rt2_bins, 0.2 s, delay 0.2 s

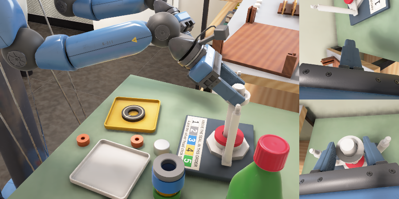R 679 -97 1038, 80 3 -60, 3 -100 0, 58. L 555 108 1021, 70 -45 -56, -47 30 -83, 0. Base. Camera 643 -693 1418, -23 78 -58, 96 28 -1

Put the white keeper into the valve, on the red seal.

0 128 128 101 128 128 128 110 128 128 128 128 128 128 255 128 128 128
